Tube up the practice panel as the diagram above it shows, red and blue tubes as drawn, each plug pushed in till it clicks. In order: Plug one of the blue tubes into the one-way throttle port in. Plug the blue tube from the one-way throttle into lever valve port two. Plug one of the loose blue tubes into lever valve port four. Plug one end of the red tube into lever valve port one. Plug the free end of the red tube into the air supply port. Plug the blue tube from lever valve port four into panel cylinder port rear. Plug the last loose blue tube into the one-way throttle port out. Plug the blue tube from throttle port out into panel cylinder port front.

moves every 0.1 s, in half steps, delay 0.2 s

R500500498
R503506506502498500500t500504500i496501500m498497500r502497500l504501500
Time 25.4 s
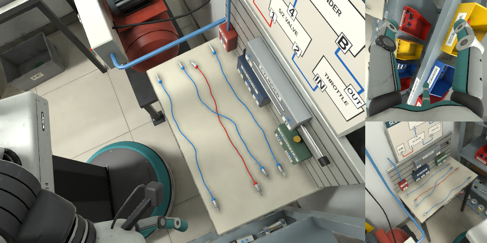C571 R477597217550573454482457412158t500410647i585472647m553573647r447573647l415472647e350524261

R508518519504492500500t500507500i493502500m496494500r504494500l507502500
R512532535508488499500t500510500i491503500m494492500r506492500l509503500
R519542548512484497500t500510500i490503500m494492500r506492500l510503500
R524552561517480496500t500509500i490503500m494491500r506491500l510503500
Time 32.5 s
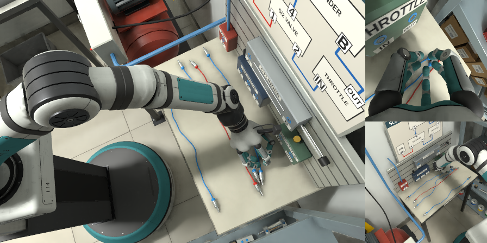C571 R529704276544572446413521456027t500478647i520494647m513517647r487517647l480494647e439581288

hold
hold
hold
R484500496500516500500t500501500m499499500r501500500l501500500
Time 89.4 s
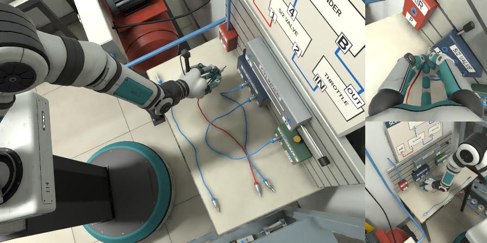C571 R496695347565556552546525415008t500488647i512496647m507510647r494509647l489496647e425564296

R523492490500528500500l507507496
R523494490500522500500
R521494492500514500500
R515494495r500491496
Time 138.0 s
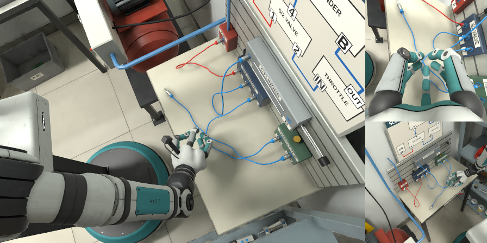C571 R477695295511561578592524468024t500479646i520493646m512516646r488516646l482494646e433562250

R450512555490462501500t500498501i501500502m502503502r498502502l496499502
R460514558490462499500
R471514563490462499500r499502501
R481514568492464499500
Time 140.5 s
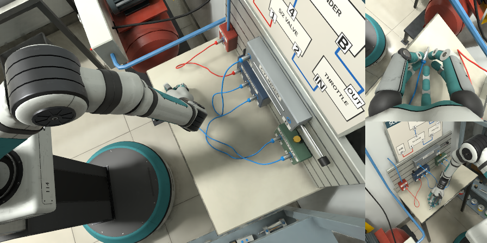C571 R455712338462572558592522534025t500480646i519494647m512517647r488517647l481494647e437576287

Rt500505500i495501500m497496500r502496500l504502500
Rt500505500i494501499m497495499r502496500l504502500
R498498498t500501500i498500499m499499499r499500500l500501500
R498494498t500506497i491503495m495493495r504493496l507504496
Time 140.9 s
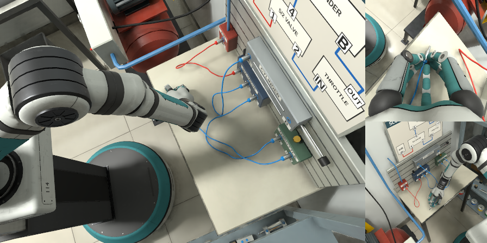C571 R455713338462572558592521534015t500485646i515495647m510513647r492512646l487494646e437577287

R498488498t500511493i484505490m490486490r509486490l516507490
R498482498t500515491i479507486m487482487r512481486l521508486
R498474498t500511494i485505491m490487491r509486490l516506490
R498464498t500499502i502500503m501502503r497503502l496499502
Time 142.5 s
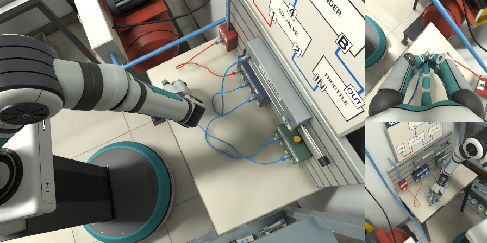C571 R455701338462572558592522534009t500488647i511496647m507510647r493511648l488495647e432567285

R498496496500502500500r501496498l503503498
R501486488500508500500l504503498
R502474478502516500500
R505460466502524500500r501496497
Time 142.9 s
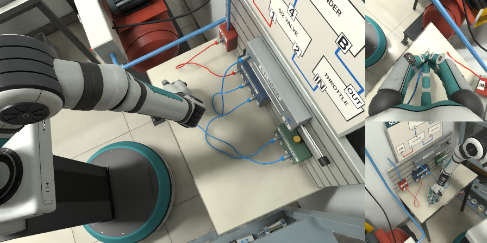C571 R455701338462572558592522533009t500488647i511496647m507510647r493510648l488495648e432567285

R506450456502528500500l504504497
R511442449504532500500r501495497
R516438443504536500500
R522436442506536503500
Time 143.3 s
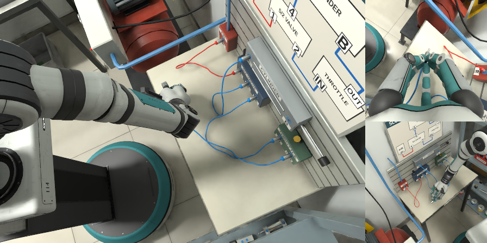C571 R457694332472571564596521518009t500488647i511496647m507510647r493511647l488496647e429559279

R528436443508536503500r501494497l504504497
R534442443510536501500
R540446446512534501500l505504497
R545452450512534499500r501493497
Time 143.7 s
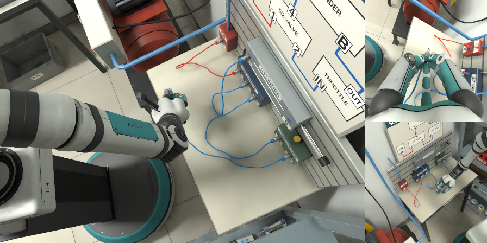C571 R462680320489568572597522493009t500488647i511496647m507510647r493510647l489496647e421548268

R549458455510536499500r501493498
R551464457510536499500l505505498
R552468461508536497500
R554472463508536497500r501493497
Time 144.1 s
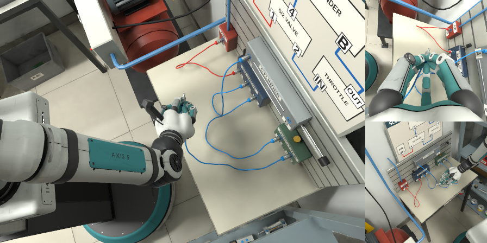C571 R473670310509562578592524470008t500488647i511496647m507510647r494510647l489496647e416543260

R556476467508536497500l505505497
R557480470506536497500
R557482472504538496500l505505496
R557482474504538496500
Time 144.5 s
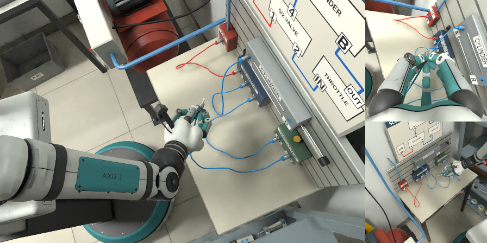C571 R485664302531557576582526448008t500488647i511496647m508510648r494510647l489496647e414541257

R557484474504538496500
R559486476504538496500r501493496l505506496
R561490478502536496500
R563490478500536496500r501493496
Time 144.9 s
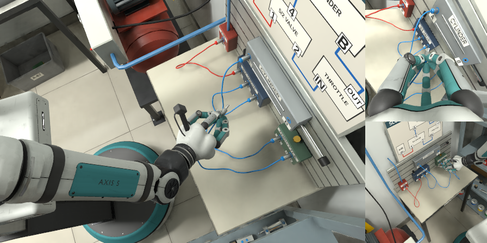C571 R499661296552554567565526429008t500488647i511496647m508510648r494509647l489496647e413540257

R563492478500538498500l505506496
R562492480500536498500
R560494482500532500500
R554496487500524500500r500492496
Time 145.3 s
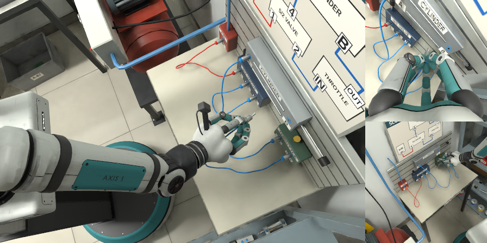C571 R513659292569552551544527414008t500488647i511496647m508510648r494509647l489496647e414541259

R545496491500516500500
R529496493498510500500
R515496495
R504496498500502498500r500492497
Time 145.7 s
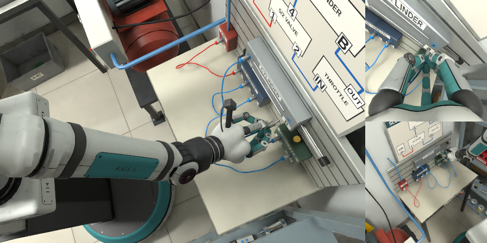C571 R526658288577552538528527408008t500488647i511496647m508510648r494509646l489496646e417544262

R500498498l506507496
hold
Rl506507497
hold
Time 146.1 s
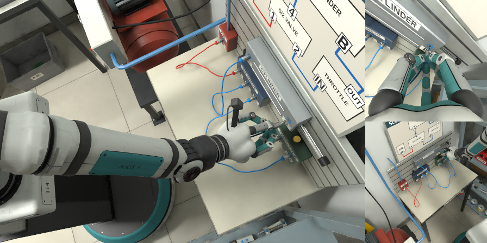C571 R528658288578552536526526407008t500488647i511496647m508510648r494509647l489496646e418544262

hold
hold
Rr500491496
R502498500
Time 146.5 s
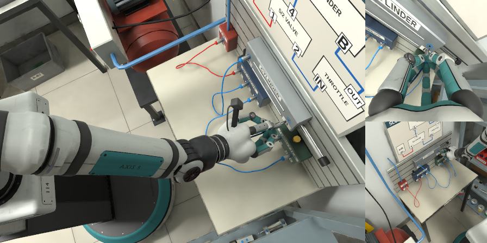C571 R528658288578551536526526407008t500488647i511496647m508510648r494510647l489497647e418544262

R504498500l506506495
R504498500
R504498500
R504498500r500491496
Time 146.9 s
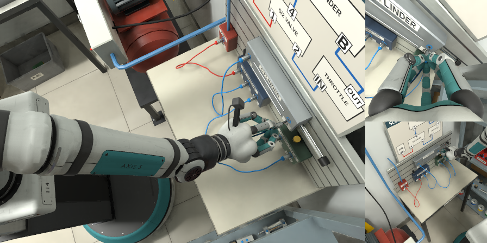C571 R529658288578551536526526407008t500488647i511496647m508510648r494509647l489497647e418545262

R504498502
R506498503
R506498501
R506498501
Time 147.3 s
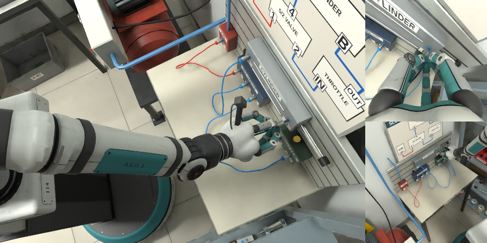C571 R530658289578551536526526407008t500488647i511496647m508510648r494509647l489496647e419545263

R506498503r500491496
hold
hold
hold
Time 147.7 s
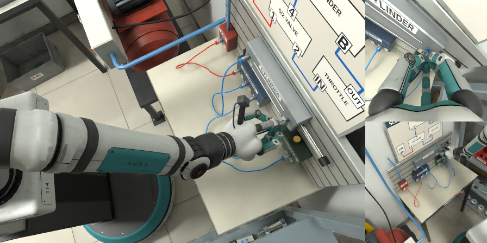C571 R531658289578552536526526407008t500488647i511496647m508510648r493509647l489496647e419546263

R508500505503502492500
R511504507505506486500
R517504510505504488500
R519500510r501491496
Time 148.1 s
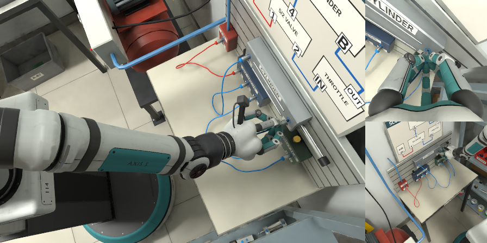C571 R532659290580549536525527407008t500488647i511496647m507510648r493509647l489496647e420546263

R521494508l507507496
R521494508
R521494508
R523494508
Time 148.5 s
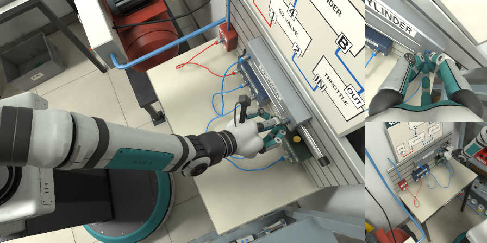C571 R534659291581547535525527407008t500488647i511496647m507510648r493509647l489496647e422549264

R523496508
R521496508l508507495
R514496505r502490496
R504496500l509507495
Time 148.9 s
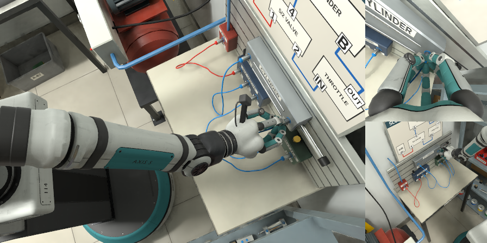C571 R534659291581547535525527407008t500488647i511496647m507510648r493509647l488496647e422549264

R496496498
R490496495
Rl508508495
R494496497
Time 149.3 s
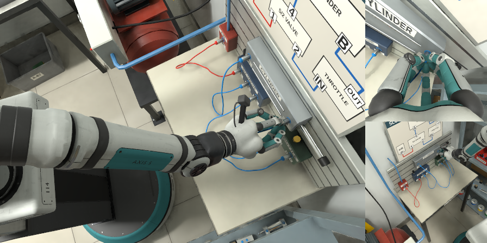C571 R533659291581546535525527407008t500488647i511496647m507510648r493509647l489496647e422548264

Rl508508495
hold
Rr501491495
hold
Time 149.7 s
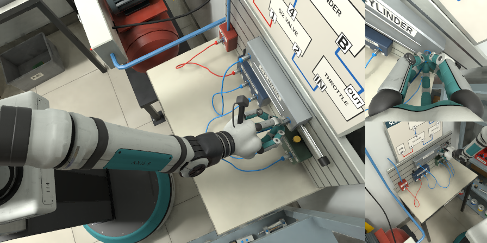C571 R533659291582545536525527407008t500488647i511496647m508510648r494509647l490496647e422548264

Rt500500499i500500499m500500499r500492495l506507494
R498498498t500497499i504499500m502503499r498496495l502506495
R500498498t500493499i507498499m504506499r495499495l497505495
Rt500490500i510497500m505508500r492504496l493503496
R492496497t500490500i510497500m506508500r490506497l489501497
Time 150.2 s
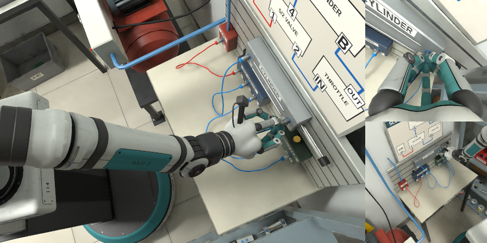C571 R533659291582545536525527407009t500487647i512496647m508510647r494509646l489496646e422548264

R485492492m504506500r490507499l489501498
R477484490r492507501l490500500
R467472485r496506502l492498501
R460462482r502503503l497496503
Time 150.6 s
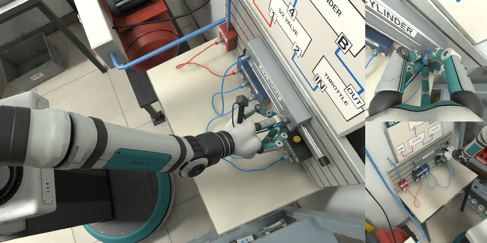C571 R532658290582545536525527407029t500476646i522493646m514518646r485515642l481497642e421547264

R456458473500500502500r503501503l501496503
R455460467497500506500t500496500i504499500m502503500r501503502l498496503
R446458458495500510500t500493500i507498500m504506500r498506501l495496502
R437454451494500516500t500498500i502499500m502502500r500502501l499499501
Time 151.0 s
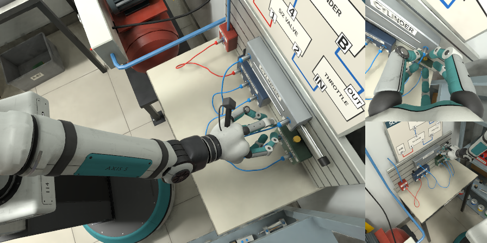C571 R524652286582546535525527407035t500475646i524492647m515520646r483521645l474494645e413541261

R433452449494500518500t500497500i504499500m503503500r498503500l497498500
R437458451495500514500t500495500i505498500m503505500r497504500l495498500
R446468458495500508500t500491500i509497500m505508500r495507500l492497500
R457480467t500489500i511496500m506509500r493509500l490497500
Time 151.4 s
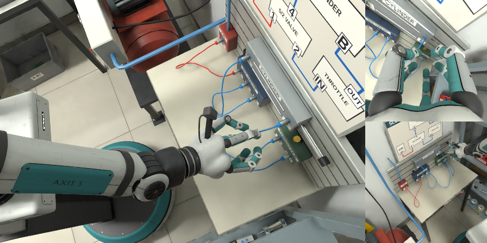C571 R512643277577555534523526406043t500471646i528491646m517524646r483524647l472491647e397531258

R472488477t500491500i509497500m506508500r494508500l491497500
R483494486502500500500m504505500
R491498491
hold
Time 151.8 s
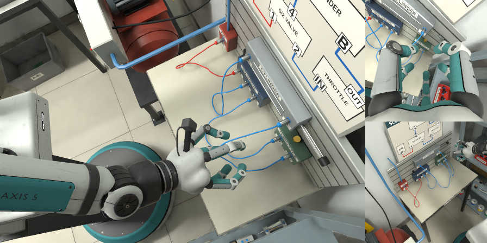C571 R503638270575558532522525406064t500459646i538488646m523532646r476532646l462488646e387527257

hold
hold
hold
hold
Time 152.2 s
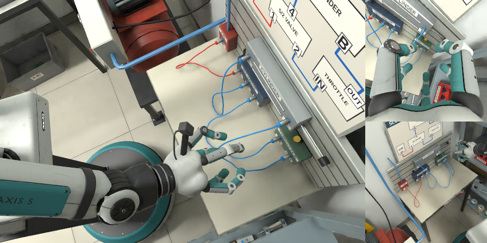C571 R502638269575558533522525406070t500457646i541487647m525535646r474535646l459487647e386527256

hold
hold
hold
hold
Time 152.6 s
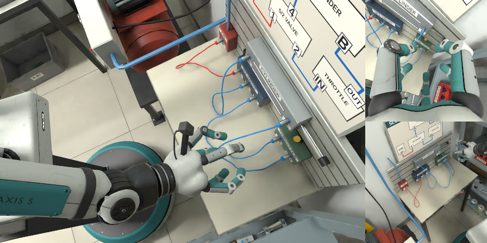C571 R502638269575558533522525406070t500457646i541487647m525535646r474535646l459487647e386527256

hold
hold
hold
hold
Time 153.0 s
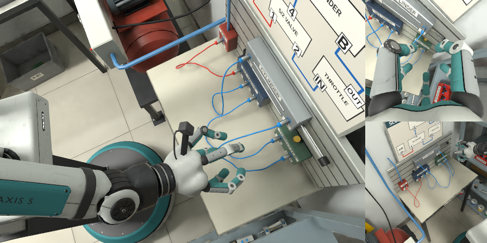C571 R502638269575558533522525406070t500457646i541487647m525535646r474535646l459487647e386527256

done
